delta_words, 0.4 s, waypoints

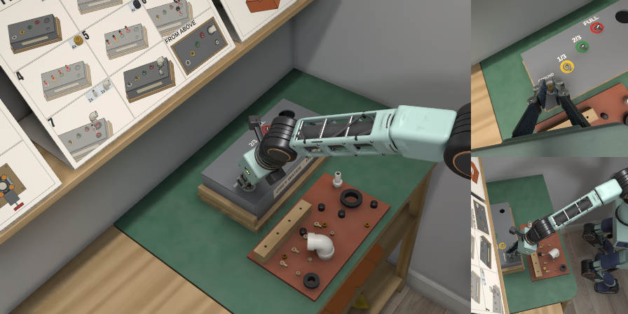R -63 952 853, -31 85 43, 81 -1 59, 17. Base. Camera 1871, -7 71 70, 100 10 0

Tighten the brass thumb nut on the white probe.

R near 1 ccw 38 B500500500
